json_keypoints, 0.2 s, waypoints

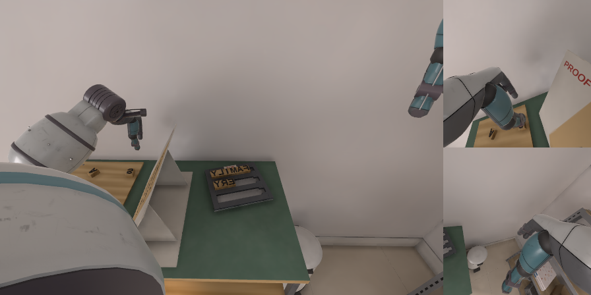R 597 76 1373, 0 0 -100, 100 0 0, 119, tips 21 -14 152, 30 130 154, 6 130 155. L 347 789 1023, 1 3 -100, -54 -84 -3, 28, tips 21 -24 153, 22 -91 154, 9 -54 93. Base. Camera 154 65 1493, 53 60 -60, 75 -66 0
{"right": {"points": [596.9, 76.4, 1492.9, 527.5, 76.1, 1372.9, 666.5, 76.1, 1373.0], "thumb": [21.3, -13.6, 151.9], "index": [29.9, 129.6, 153.6], "middle": [5.7, 130.3, 154.5]}, "left": {"points": [345.9, 785.2, 1143.0, 333.6, 768.5, 1022.4, 359.8, 808.8, 1023.7], "thumb": [21.2, -24.4, 153.0], "index": [21.9, -91.4, 154.5], "middle": [8.9, -54.5, 93.0]}, "base": [0.0, 0.0, 0.000]}

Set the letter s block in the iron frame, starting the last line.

{"right": {"points": [595.9, 75.4, 1494.4, 526.5, 75.5, 1374.4, 665.5, 75.4, 1374.5], "thumb": [21.2, -13.5, 151.9], "middle": [5.7, 130.2, 154.5]}, "left": {"points": [297.3, 831.1, 1042.2, 285.6, 815.2, 921.5, 310.6, 855.7, 923.1], "thumb": [21.3, -24.2, 153.0], "index": [21.8, -91.3, 154.5], "middle": [8.8, -54.6, 92.4]}, "base": [0.1, 0.0, 0.000]}
